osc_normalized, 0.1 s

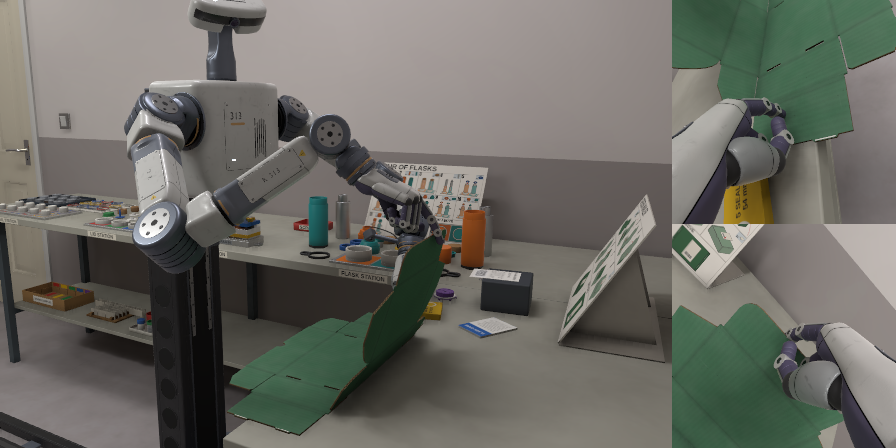R 623 -168 1046, 11 4 -99, 92 37 12, 0, tips 33 78 95, 29 110 122, 6 40 64, -10 38 59, -22 37 54. L 489 105 806, 2 -5 -100, -42 91 -6, 0, tips 33 -78 94, 29 -110 121, 6 -40 64, -10 -38 59, -22 -37 55. Base. Camera 1060 -1052 1280, -53 82 -20, 84 55 0

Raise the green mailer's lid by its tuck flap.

[-0.130, -0.030, 0.033, -0.009, 0.017, 0.087, 1.00, 0.000, 0.000, 0.000, 0.000, 0.000, 0.000, 0.000, 0.000, 0.000, 0.000, 0.000, 0.000, 0.000, 0.000, 0.000, 0.000, 0.000, 0.000, 0.000, 0.000, 0.000, 1.00, 0.000, 0.000, 0.000, 0.000, 0.000, 0.000, 0.000, 0.000, 0.000, 0.000, 0.000, 0.000, 0.000, 0.000, 0.000, 0.000, 0.000, 0.000]
